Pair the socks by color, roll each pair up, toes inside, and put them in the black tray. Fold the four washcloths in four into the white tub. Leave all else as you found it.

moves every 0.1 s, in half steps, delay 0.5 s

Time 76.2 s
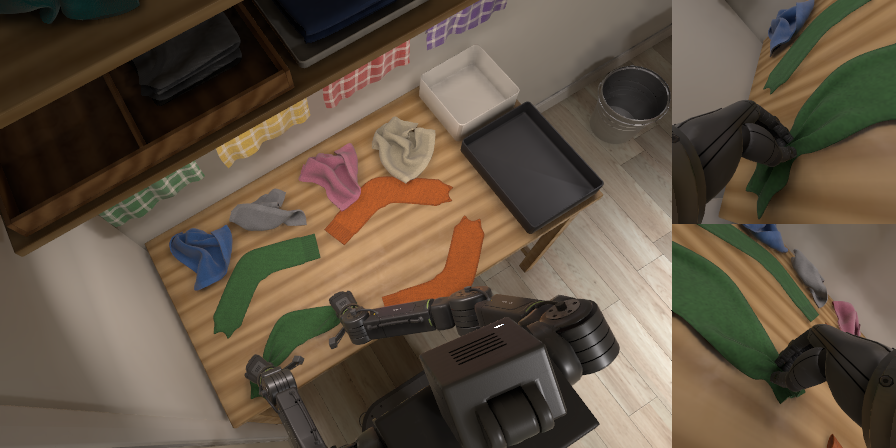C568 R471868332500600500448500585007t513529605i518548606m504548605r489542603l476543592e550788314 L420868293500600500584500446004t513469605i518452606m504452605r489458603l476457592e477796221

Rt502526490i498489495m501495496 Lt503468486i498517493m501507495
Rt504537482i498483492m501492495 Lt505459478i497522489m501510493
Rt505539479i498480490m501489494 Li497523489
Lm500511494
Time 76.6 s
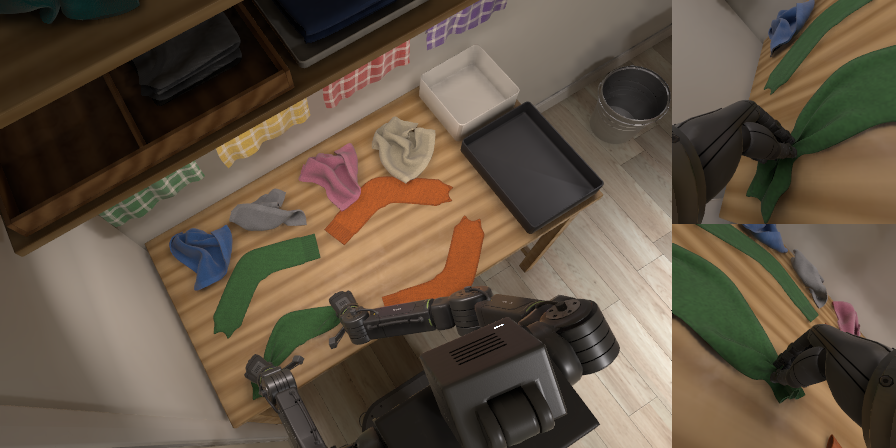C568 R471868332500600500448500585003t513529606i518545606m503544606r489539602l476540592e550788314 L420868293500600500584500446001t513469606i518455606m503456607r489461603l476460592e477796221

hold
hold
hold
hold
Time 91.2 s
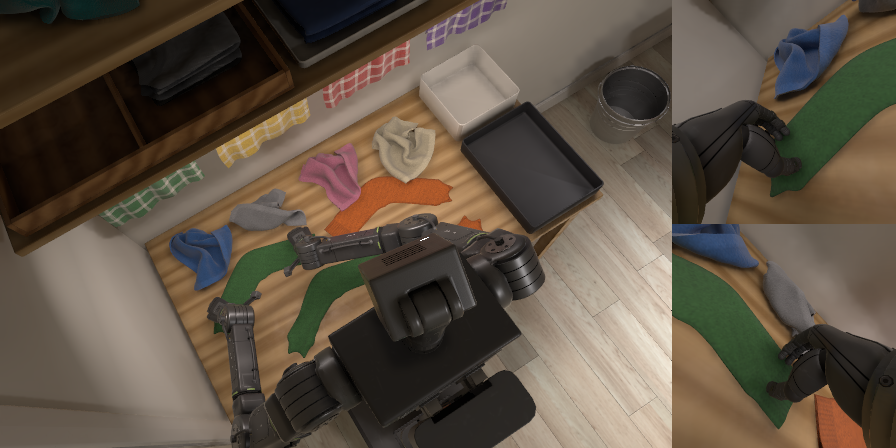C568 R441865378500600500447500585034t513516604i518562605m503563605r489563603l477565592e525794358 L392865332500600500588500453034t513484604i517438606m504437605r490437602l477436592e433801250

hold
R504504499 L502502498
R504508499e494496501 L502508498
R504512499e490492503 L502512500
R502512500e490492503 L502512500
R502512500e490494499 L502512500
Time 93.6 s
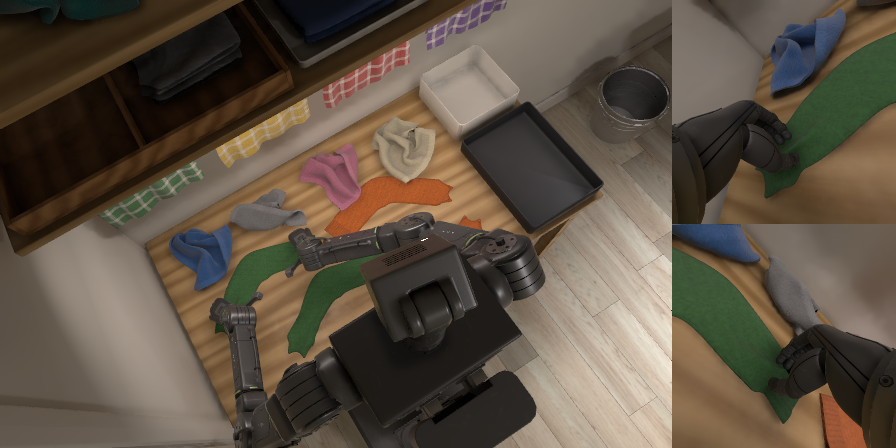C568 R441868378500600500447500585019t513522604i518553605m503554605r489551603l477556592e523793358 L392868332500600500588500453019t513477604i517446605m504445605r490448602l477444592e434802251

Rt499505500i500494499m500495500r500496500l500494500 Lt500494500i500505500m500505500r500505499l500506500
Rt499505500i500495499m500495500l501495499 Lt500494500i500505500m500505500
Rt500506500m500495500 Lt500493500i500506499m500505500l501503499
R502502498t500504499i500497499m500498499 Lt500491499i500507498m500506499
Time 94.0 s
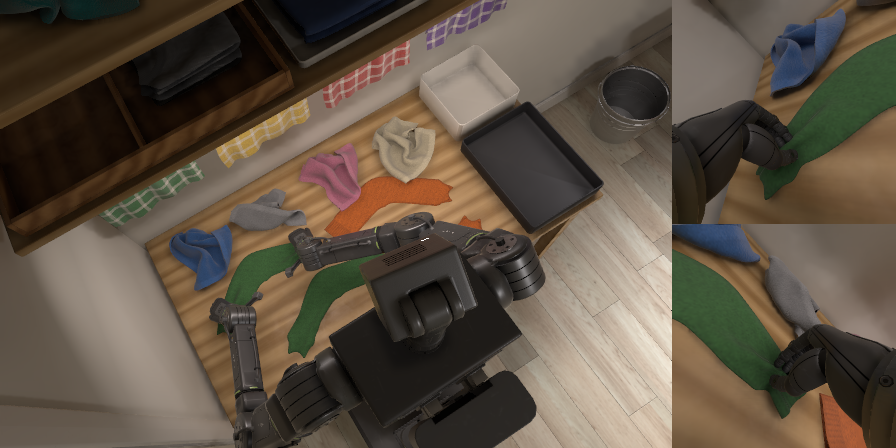C568 R441868378500600500447500585010t513525604i518547606m503548605r489544602l477549592e523793358 L392868332500600500588500453009t513472605i517450605m504450605r489455603l477452592e434802251

Rt501517494i499490496m500495497 Lt500494498i500505498m500505499
Rt503529487i497484492m501492495 Lt502479493i499511496m500507497
Rt504536480i496480489m501489494 Lt504466486i498518492m501510495
Rt504536481 Lt505457478i497521489m501512493
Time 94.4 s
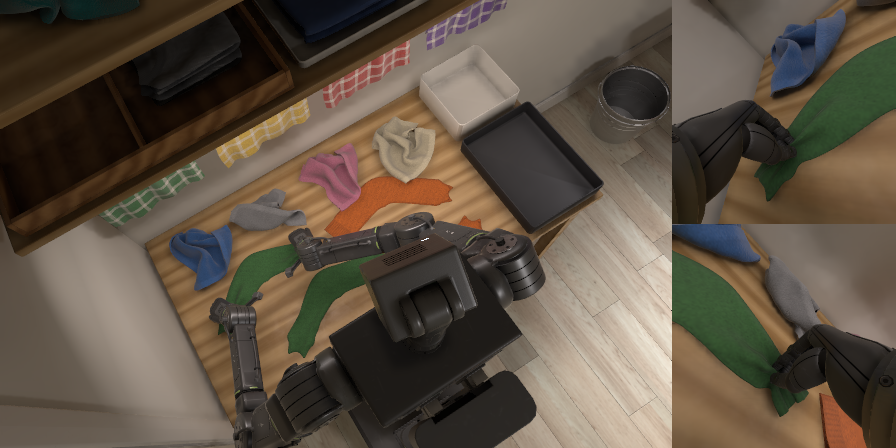C568 R441868378500600500447500585003t513528605i518542606m503544606r489539602l476542592e523793358 L392868332500600500588500453001t513469605i518455606m504455606r489461602l476458592e434802251

hold
hold
Li497523488
hold
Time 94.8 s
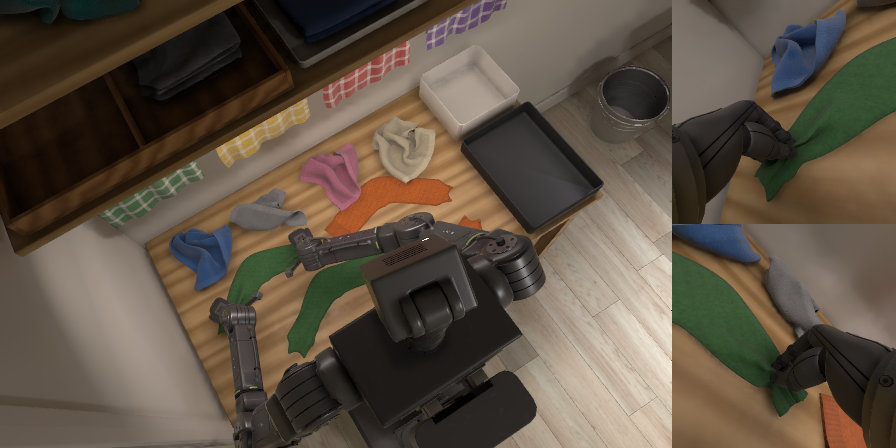C568 R441868378500600500447500585001t513529605i520541605m503542606r489538602l477540591e523793358 L392868332500600500588500453000t512469606i518457606m503457606r489462602l477460591e434802251

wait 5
R506486499e508496515 L506488499500498500500
R510470499e519494527 L510470499
R518448498500498500500e535492541 L521446497
R529436496e544488548 L531432494500498500500
R543430493500496500500e554486553 L546428490
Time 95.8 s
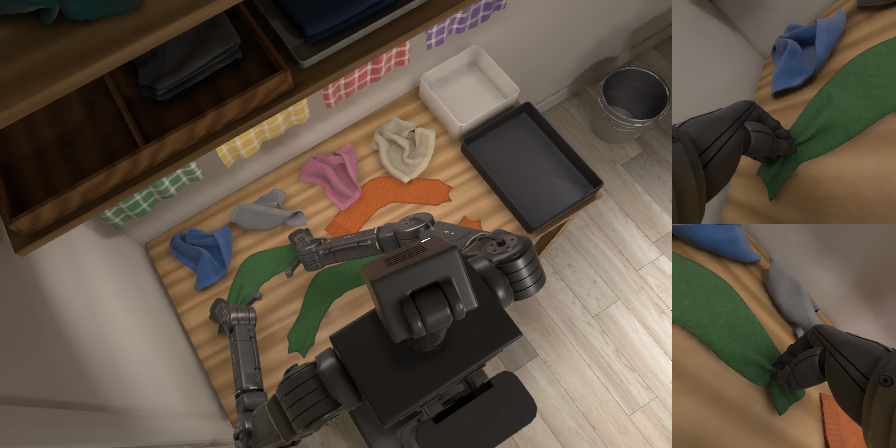C568 R441868378500600500447500585000t514530605i518542606m506542606r489538602l477540591e523793358 L392868332500600500588500453000t513467606i519456606m505456607r489462602l477460591e434802251

R551434492e558486550 L556432487500496500500
R562442492500496500500e565490544 L564442486
R567450492e568492539 L570452487
R573460493500496500500 L576460485500498500500
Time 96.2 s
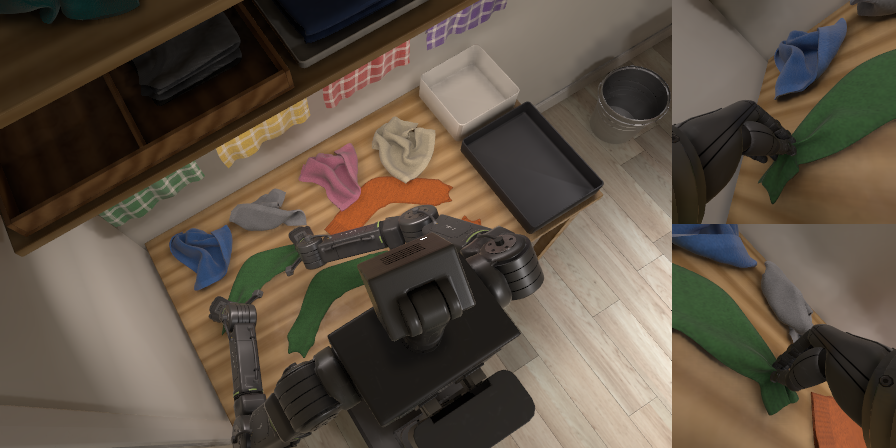C568 R443863378500600500447500585000t514530605i518542606m506542606r489538602l477540591e526792362 L394863332500600500589500454000t513466606i519456606m505456607r489462602l477460591e434801249

R575466493 L581468484500496500500
R580474492 L583474484
R582478492500498500500 L586480487e584530492
R584484492498496500500 L587486485498498500500e626540495
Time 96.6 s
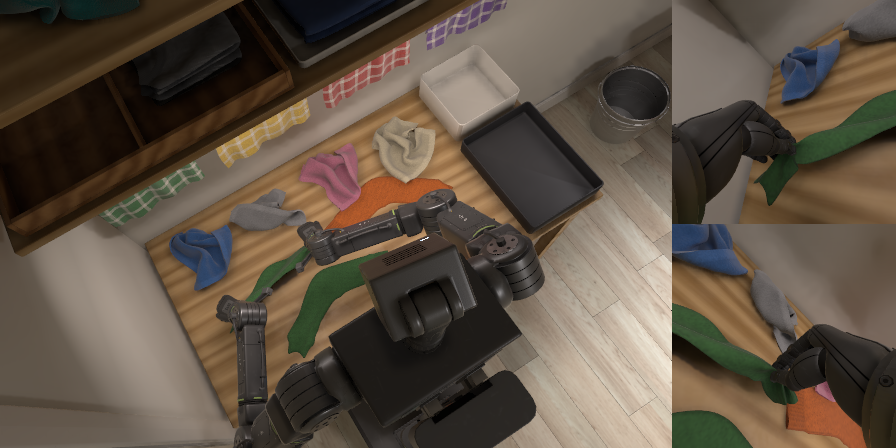C568 R451852377500600500445500584000t514530605i518542606m506542606r489538602l477540591e536790371 L403851330500600500589500455000t513465606i519456606m505456607r489462602l477460591e435800244

R584490492 L585490482498496500500e643538498
R580494492 L581494482e626524495
R571496493500498498500 L572496485e597512494
R555498493 L558498487500498500500e567504494
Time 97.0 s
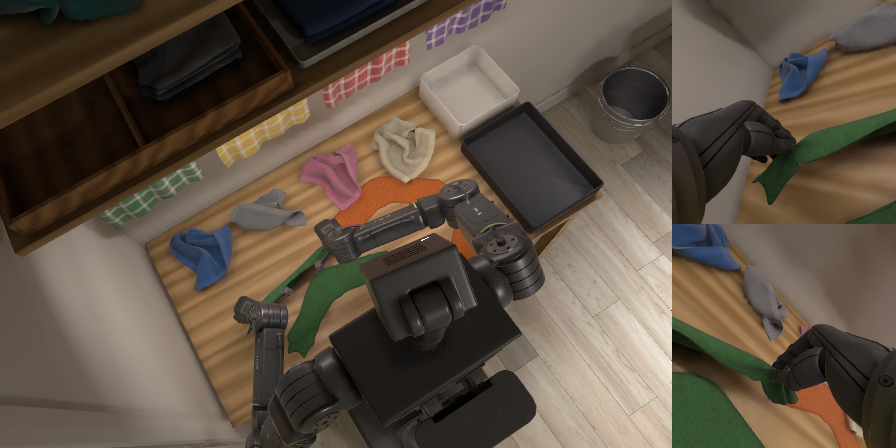C568 R464846376499600501444499583000t514530605i518542606m506542606r489538602l477540591e549789377 L417846327500600501590500457000t513465606i519456606m505456607r489462602l477460591e440802241

R541500495 L541498491e545500494
R525500497500498500500 L525500493500498500500e525498497
hold
hold
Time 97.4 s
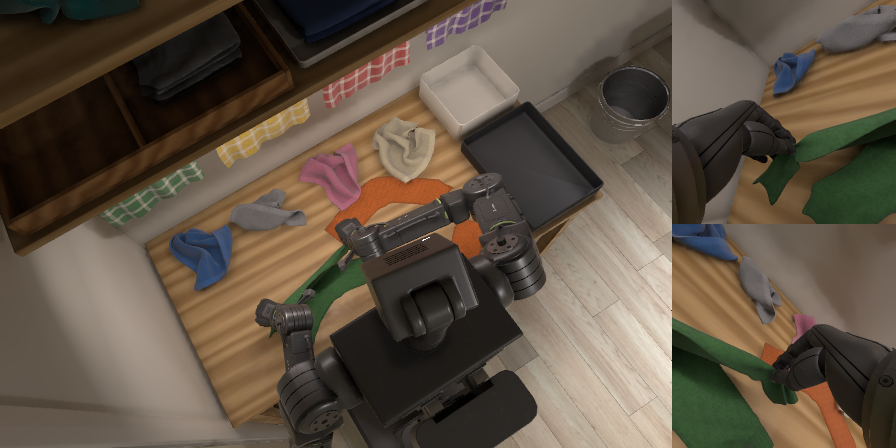C568 R479844375499600500442500582000t514530605i518542606m506542606r489538602l477540591e562788379 L432844325500600500591500458000t513465606i519456606m505456607r489462602l477460591e462807240

hold
hold
hold
hold
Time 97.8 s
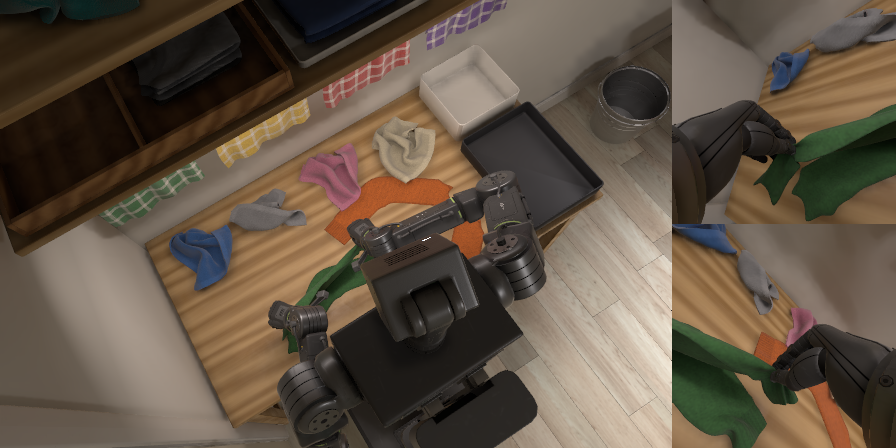C568 R485844374500600500441500581000t514530605i518542606m506542606r489538602l477540591e570786380 L439844324500600500591500459000t513465606i519456606m505456607r489462602l477460591e471808239

R498500498 L498502498
hold
hold
hold
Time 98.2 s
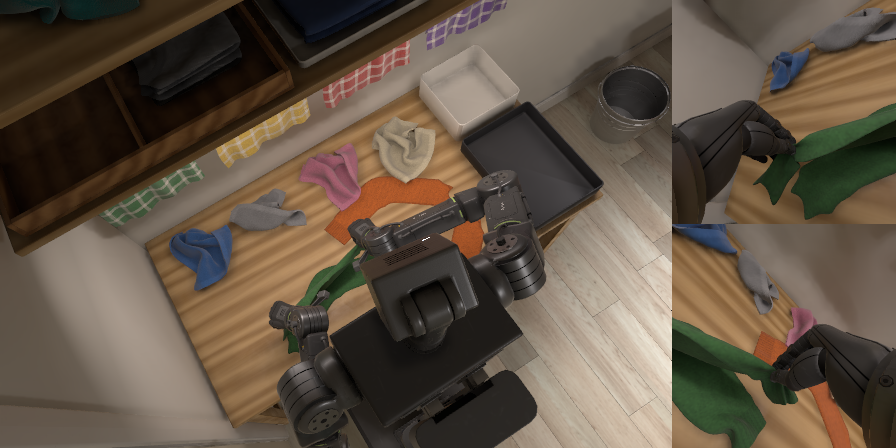C568 R486844375500600500441500581000t514530605i518542606m506542606r489538602l477540591e570786380 L439844324500600500591500459000t513465606i519456606m505456607r489462602l477460591e472808239

hold
hold
hold
R500508496 L502508496
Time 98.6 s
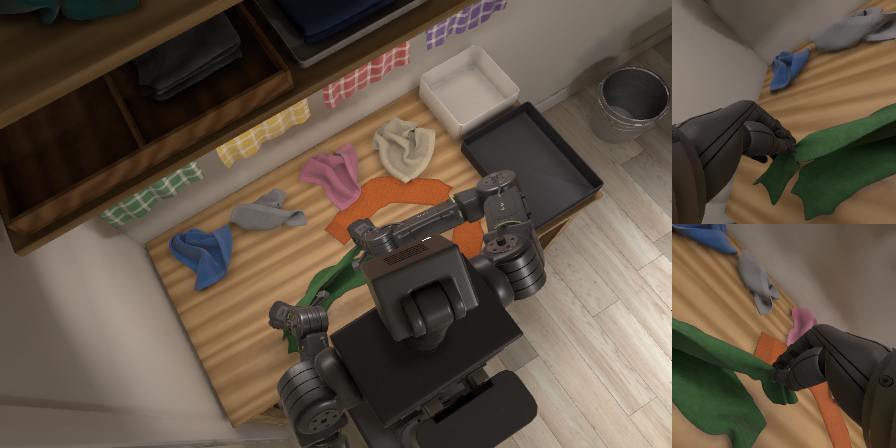C568 R485844374500600500441500581000t514530605i518542606m506542606r489538602l477540591e570786380 L439844324500600500591500459000t513465606i519456606m505456607r489462602l477460591e472808239

R502518496 L502520496
R505532495 L505534495
R507542495 L505542495
R509548493e497512490 L507546493
R509548491 L509548493
R512548487 L511548489
R512546487 L512548487
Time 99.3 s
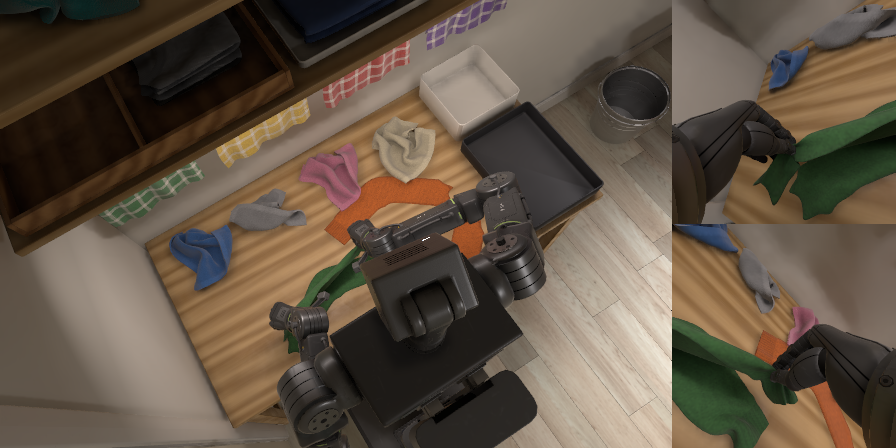C568 R485846374500600500441500581000t514530605i518542606m506542606r489538602l477540591e570787379 L439847323500600500591500459000t513465606i519456606m505456607r489462602l477460591e472807239

R514546484 L514546484
R516544482 L516544482
R519540480 L519538480
R519534480 L521534480
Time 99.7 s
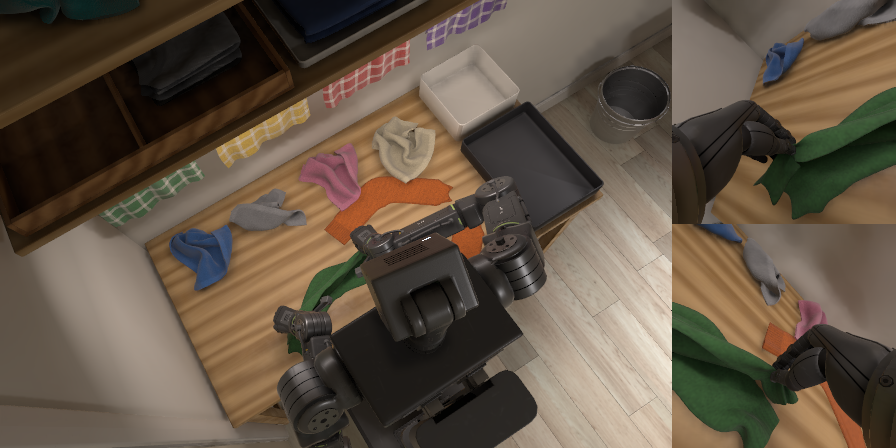C568 R487855373500600500441500581000t514530605i518542606m506542606r489538602l477540591e570789377 L440855323500600500591500459000t513465606i519456606m505456607r489462602l477460591e473807238

R518526484 L518526484e503496490
R514518486 L514518488
R509510491 L507510491
hold
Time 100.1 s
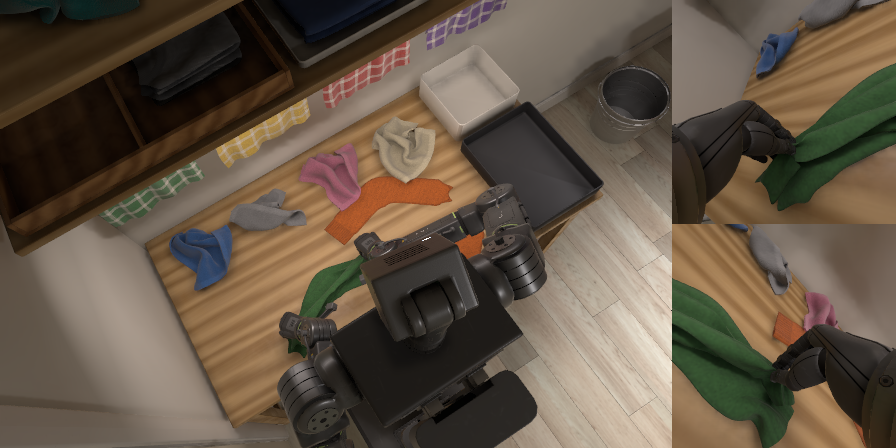C568 R489863371500600500441500581000t514530605i518542606m506542606r489538602l477540591e571792374 L442863320500600500591500459000t513465606i519456606m505456607r489462602l477460591e475807236

hold
hold
hold
hold
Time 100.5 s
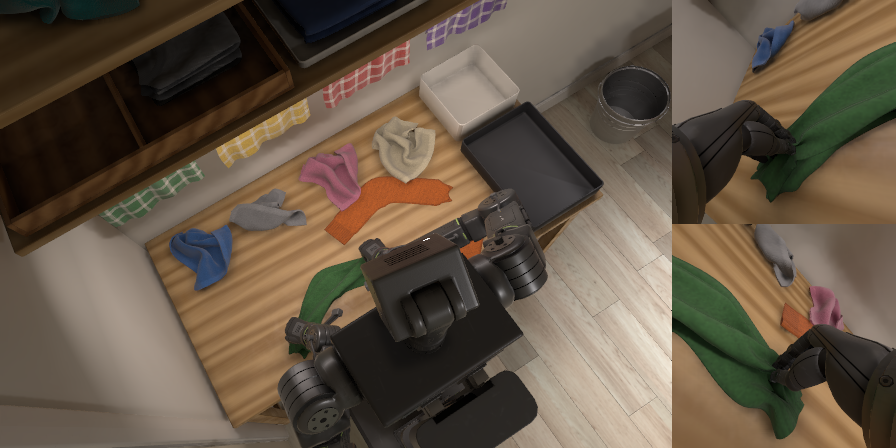C568 R492867368500600500441500581000t514530605i518542606m506542606r489538602l477540591e572794372 L445867318500600500591500459000t513465606i519456606m505456607r489462602l477460591e476806235

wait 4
Rt503531484i497482491m498491495r500502500l499502501 L500504496t504465482i497520491m499512494r500498501l499498501
Rt500513494i499498498m497504499r499509501l496510503 Lt501486494i498503498m499498498r499489502l496489503
Rt499488500i500520501m497521500r498527502l497524502 Lt499513500i500483500m498482499r499476502l498475502
Rt499477500i500527500m499527500r500527501l500526500 Lt500522499i500474499m498477499r500474500l500473500
Rt499474500i499524499m498523499r501518499 Lt500530498i500474498m498480499r501483499
Rt500486500i499521498m499516499r502508498l502509498 Lt500527497i499480497m498482498r501492499
Ri499514497m499506499r501506499l502506499 Lt500520496i499488497m498487498r501494499l502495498
Ri499509498m500500501 L500500500t500508499i499493499m499491499r500495499
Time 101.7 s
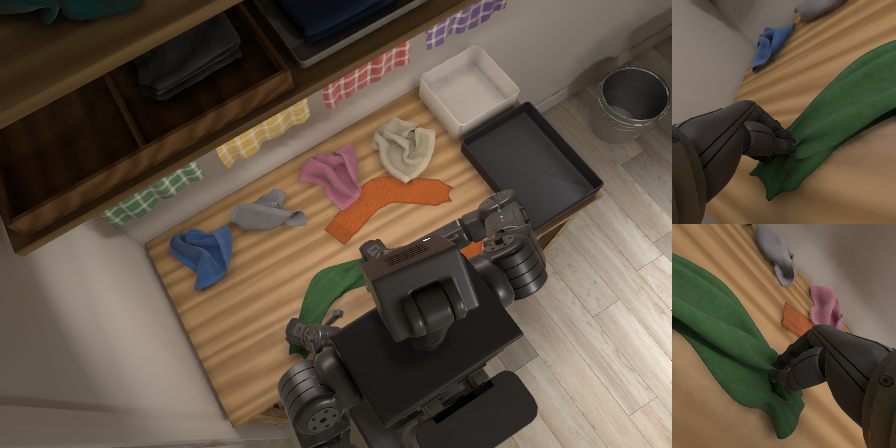C568 R492867368500600500441500581000t514530605i518543606m506543606r489539602l476541592e572794371 L445867318500600500591500459000t513465606i518456606m506456607r489461602l476459592e476806234

Rt500501500i500498501m500497501 Lt500494502i500506502m500501501r500500499l501501499
Ri501493502 Lt501478501i500515502m501509501r500504500l500504500
Lt500498501i501506501m501502501r500499500l500499500
Rl500501499 Lt500503500i500501500m501500500
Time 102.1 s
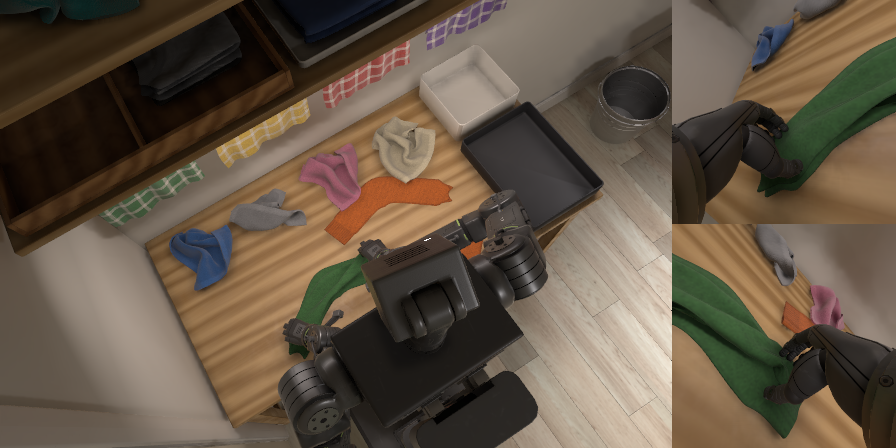C568 R492868368500600500441500581050t513508604i517570605m503572605r489567603l475569593e572794371 L446868317500600500591500459049t513491604i518428604m503431605r489434603l475430593e476806234

Lt500493499i500507499m500505500r500503500l500503500
Rl500500499 Lt500501500i500498500m500502500r500498500l500501500
Lt500502500r500498500l500498500
Rl500499500
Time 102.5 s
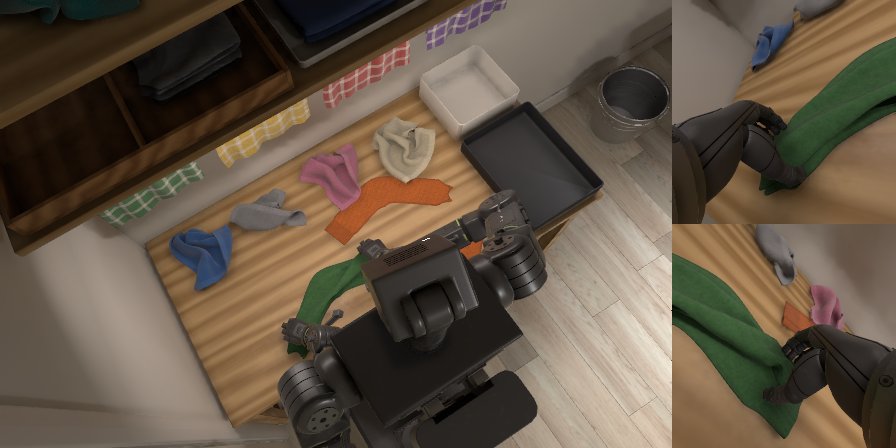C568 R492868368500600500441500581052t513508605i517574605m503571605r490571602l477573592e572794371 L445868317500600500591500459050t513491604i517430605m503427605r490432602l477430592e476806234

hold
hold
hold
R500496498 L500498498
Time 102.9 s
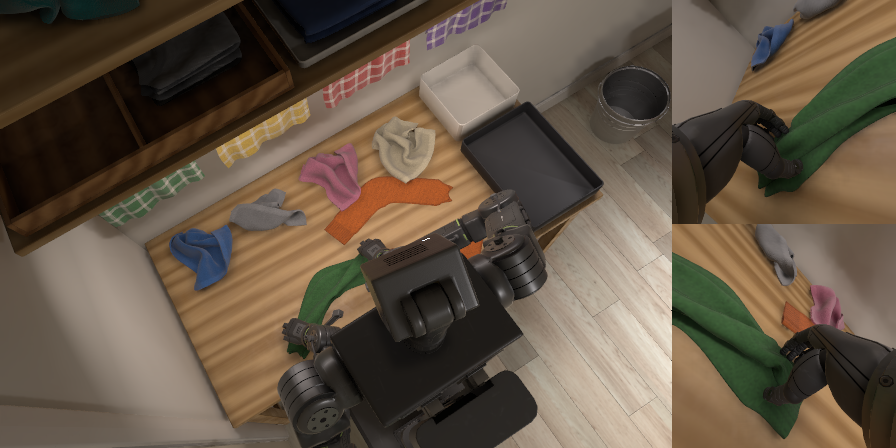C568 R492868368500600500441500581050t513508605i518571605m503571605r490571602l477573591e572794371 L445868317500600500591500459041t513487604i517435605m503431605r490432602l477431592e476806234

R504480500500496500500e504488513 L500492498500504500500
R510460503500490500500e515476522 L500486498500510500500
R525440509500484500500e538458533 L498476498500516500500
R542430517500478500500 L499468496500520500500
R561432526500476500500 L497464494500522500500
R575440531500474500500 L495464491500524500500
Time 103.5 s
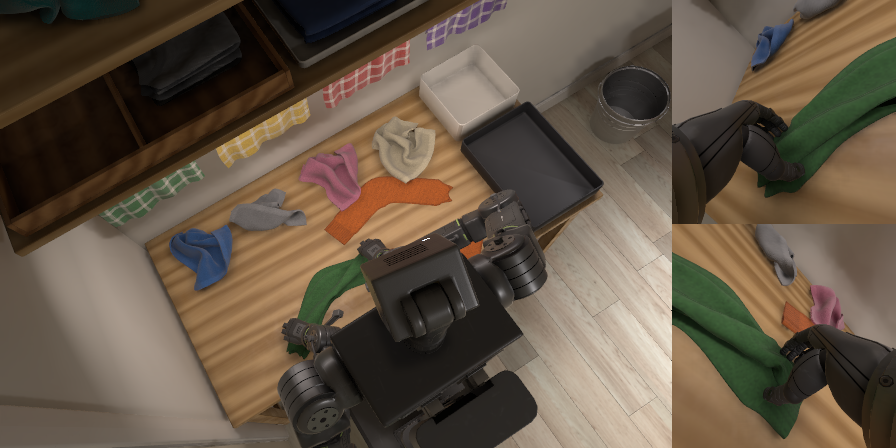C568 R492868368500600500441500581050t513508605i518571605m503571605r490571602l477572591e572794371 L445868317500600500591500459050t513492604i518429605m503430605r489429602l477427592e476806234

R584454535500474500500 L491464489502524500500
R588464537500474500500 L488466486502524500500
R592472538500474500500 L484470484500524500500
R592478540500474500500e579416494 L482472484500524500500
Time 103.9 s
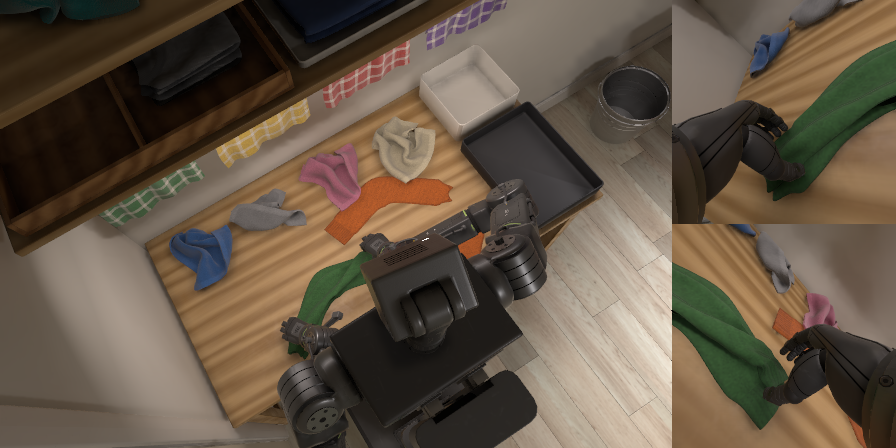C568 R496859370500600500435500576050t513508605i518571605m503571605r490571602l477572591e578788376 L445864317500600500588500452050t513492604i518429605m503430605r489429602l477427592e473805232

R588484537500476500500e568422490 L480476481500522500500
R578488534500478500500 L480480481500520500500
R565492526500482500500 L484486484500516500500
R550494520500488500500 L487490488500512500500
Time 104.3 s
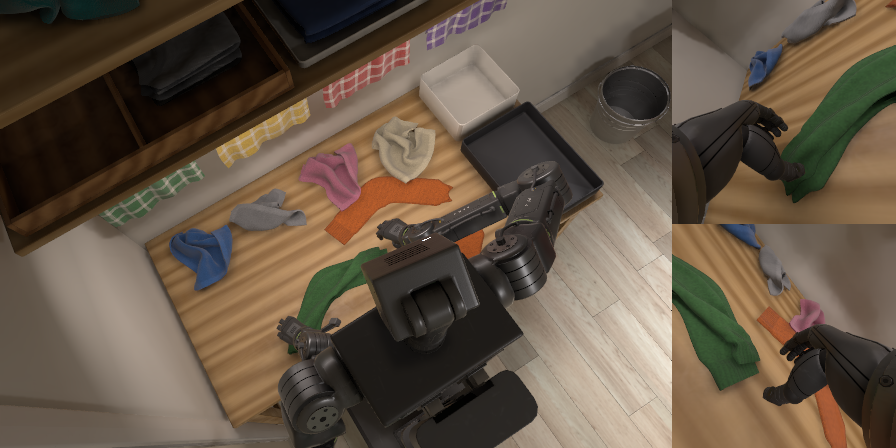C568 R507851375500600500425500566050t513508605i518571605m503571605r490571602l477572591e594775380 L444859316500600500581500441050t513492604i518429605m503430605r489429602l477427592e466801226

R529496512
L497498496500504500500
hold
R500500498
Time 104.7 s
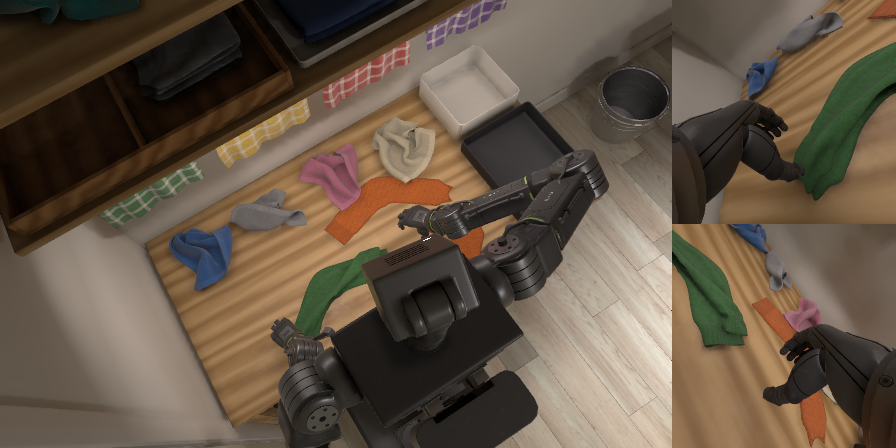C568 R524847383500600500415499552050t513508605i518571605m503571605r490571602l477572591e607761378 L440854313500600500571500430050t513492604i518429605m503430605r489429602l477427592e457797221

hold
R500500498500498500500
R498498498 L499500496 B500499500
R495498495 L495500495 B500498500
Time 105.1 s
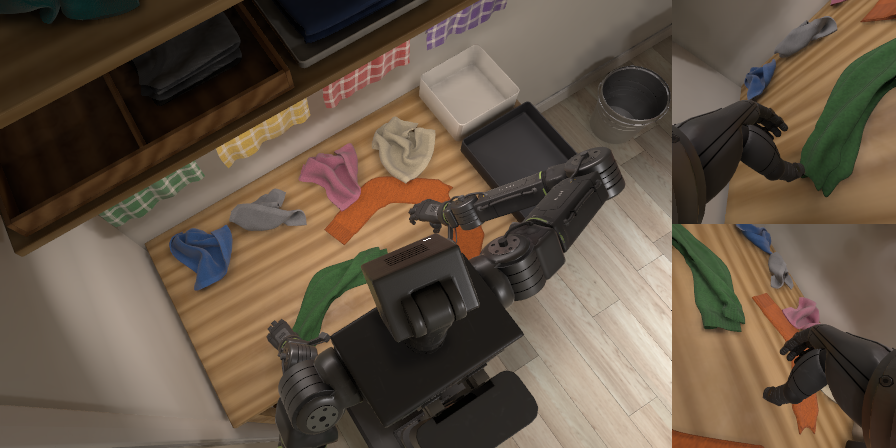C568 R531846386499600500412499548050t513508605i518571605m503571605r490571602l477572591e611756377 L439853312500600500567500426050t513492604i518429605m503429605r489429602l477427592e454794219

R491500493 L491500493 B500496500
R487500492 L487500492 B499494500
R485500490 L485500490 B499492500
R483498490 L483498488 B500490500
R479498487 L479498487 B500489499
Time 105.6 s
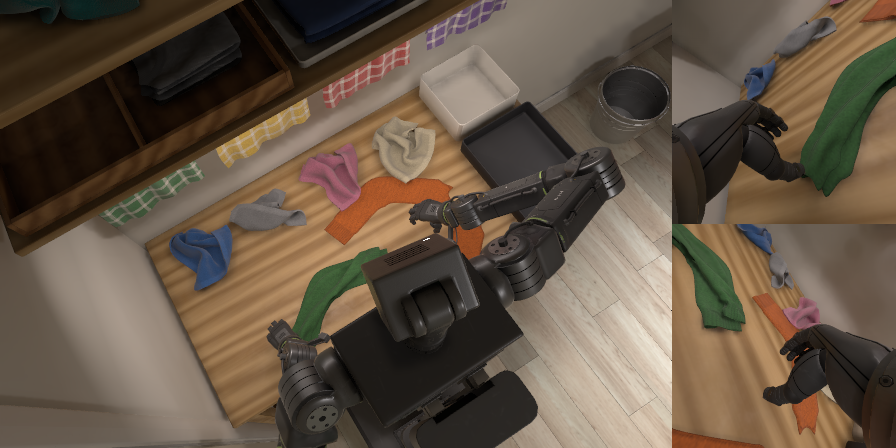C568 R531846386500600500412499547050t513508605i518571605m503571605r490571602l477572591e611756377 L439853311500600500567500425050t513492604i518429605m503429605r489429602l477427592e454794219

R475500487 L475498487 B499488499
R472500484 L472500484 B499487500
R470498482 L470500480 B499486500
R468498482 L468500480 B499486500
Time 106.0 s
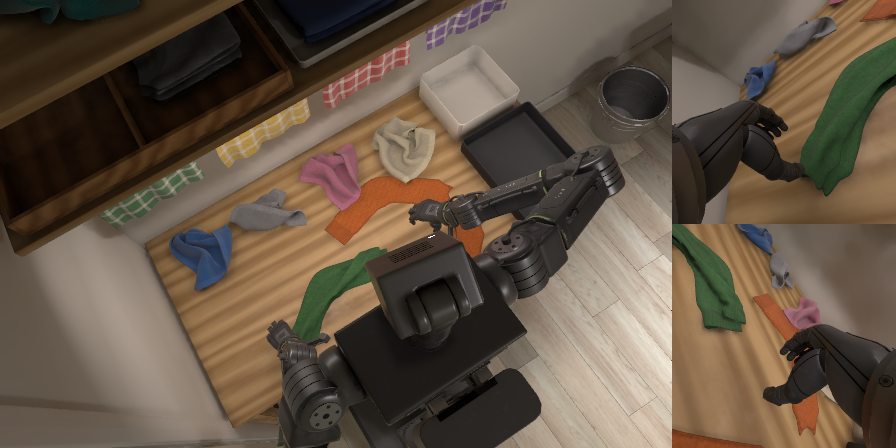C568 R531846386500600500412500547050t513508605i518571605m503571605r490571602l477572591e612758378 L439853311500600500567500425050t513492604i518429605m503429605r489429602l477427592e454793220

R466498482 L466498480e473476489 B499485499
R464500479 L466498480e471474490 B499484499
R464500479 L464500479 B499484500
R464500479 L466500480 B499484500
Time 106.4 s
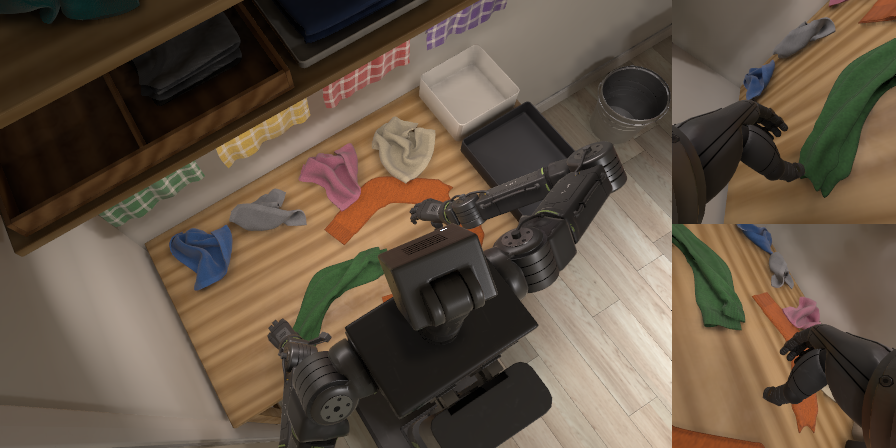C568 R532846387500600500412500547050t513508605i518571605m503571605r490571602l477572591e614760382 L439853312500600500567500425050t513492604i518429605m503429605r489429602l477427592e456790221

R464498479 L464500479500498500500 B499484500
R466498480 L466498480 B499484499
R468498482 L466498482 B500485499
R468500482e468516512 L468498482 B500485500
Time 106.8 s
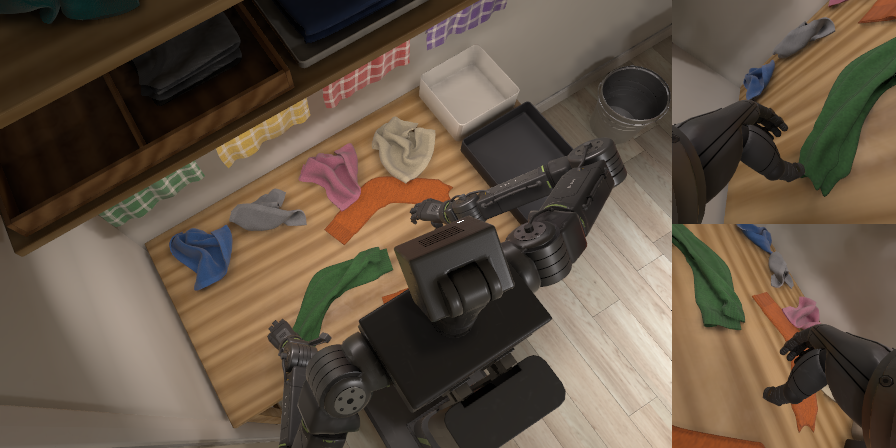C568 R532846386500600500412500547050t513508605i518571605m503571605r490571602l477572591e616764386 L440853312500600500566500425050t513492604i518429605m503429605r489429602l477427592e457786222

R470500484e470514510 L470500482 B499486500
R472500484 L474500483 B499488500
R476498485 L476498485 B499489500
R478498485 L478500485 B499490500
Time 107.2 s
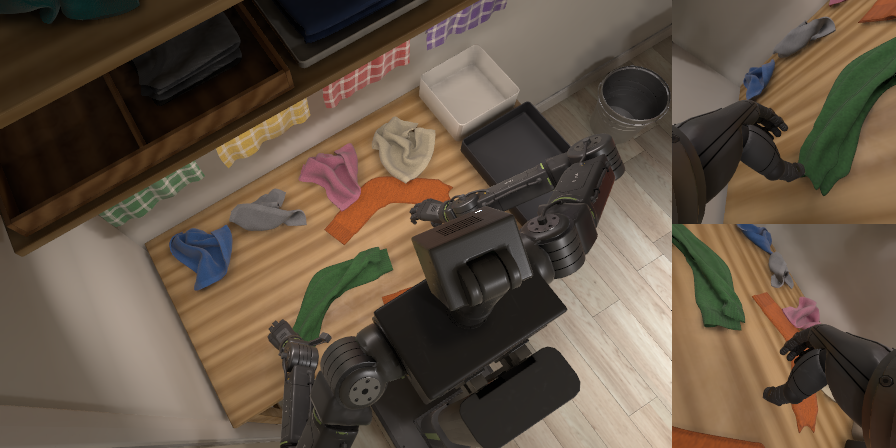C568 R532846386500600500412500547050t513508605i518571605m503571605r490571602l477572591e618768391 L440853312500600500567500426050t513492604i518429605m503430605r489429602l477427592e460782223

R479498487 L481500488 B500492499
R485498490 L485500490 B500493499
R487500492 L487500492 B500495500
B500497500
